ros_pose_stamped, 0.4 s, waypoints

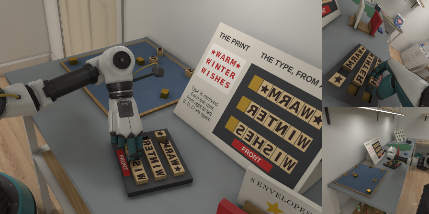R 365 -625 34, -1 0 -100, -47 -88 1, 27, tips 15 26 124, 24 67 125, 6 68 125, -10 43 56, -22 42 51. Base. Camera -37 -1089 635, 58 54 -60, 71 -70 6
pose: {position: {x: 0.3645, y: -0.6252, z: 0.0338}, orientation: {x: 0.971, y: -0.240, z: -0.005, w: 0.002}}
gripper: {position: 0.0267}
thumb: {thumb_x: 0.0152, thumb_y: 0.0259, thumb_z: 0.1242}
index: {index_x: 0.0236, index_y: 0.0673, index_z: 0.1253}
middle: {middle_x: 0.0064, middle_y: 0.0679, middle_z: 0.1250}
ring: {ring_x: -0.0104, ring_y: 0.0430, ring_z: 0.0557}
little: {little_x: -0.0220, little_y: 0.0416, little_z: 0.0512}
base: {forward: 0.0000, left: 0.0000, turn_left: 0.000}

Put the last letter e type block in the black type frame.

pose: {position: {x: 0.3798, y: -0.6146, z: 0.0739}, orientation: {x: 0.989, y: -0.147, z: -0.002, w: 0.002}}
gripper: {position: 0.0277}
thumb: {thumb_x: 0.0154, thumb_y: 0.0257, thumb_z: 0.1242}
index: {index_x: 0.0236, index_y: 0.0684, index_z: 0.1253}
middle: {middle_x: 0.0065, middle_y: 0.0685, middle_z: 0.1248}
ring: {ring_x: -0.0104, ring_y: 0.0414, ring_z: 0.0609}
little: {little_x: -0.0220, little_y: 0.0406, little_z: 0.0542}
base: {forward: -0.0001, left: -0.0002, turn_left: 0.000}
